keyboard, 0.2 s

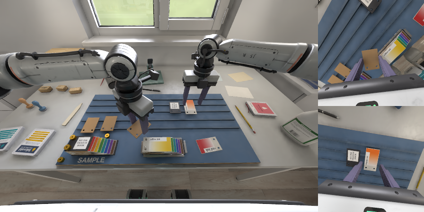R 167 390 367, 0 100 -1, 100 0 1, 66. L -79 370 221, 0 100 0, 76 0 -65, 57. Base. Head 0 49. Camera 458, 0 75 66, 100 0 0

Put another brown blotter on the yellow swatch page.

R> a3 f4 w3 L> d30 s24 e20 x4
